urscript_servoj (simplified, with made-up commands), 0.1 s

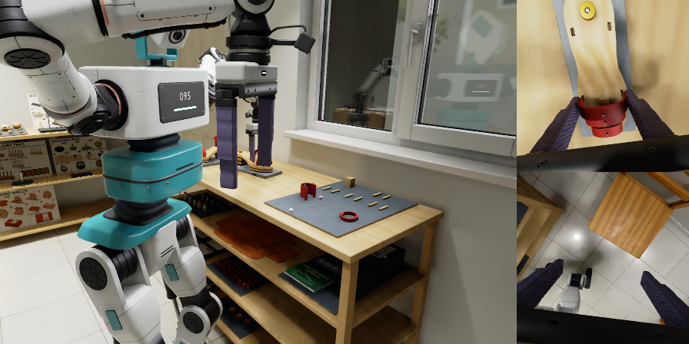R joints 128 49 -109 93 -65 99 -138, 459 -277 320, 0 0 -100, 0 -100 0, 128. L joints 43 126 -96 84 -51 52 102, 56 719 79, 1 0 -100, 35 94 0, 73. Torso joints 370. Base. Camera 687 -775 472, -37 89 -28, 92 39 1
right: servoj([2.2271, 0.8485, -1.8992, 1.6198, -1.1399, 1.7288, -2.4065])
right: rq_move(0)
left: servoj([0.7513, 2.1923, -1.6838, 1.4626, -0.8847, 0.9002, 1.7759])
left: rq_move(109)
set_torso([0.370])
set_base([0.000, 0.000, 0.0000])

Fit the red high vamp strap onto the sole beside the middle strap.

left: servoj([0.7535, 2.1842, -1.6925, 1.4598, -0.8849, 0.8898, 1.7740])
left: rq_move(129)
set_base([0.000, 0.000, -0.0001])
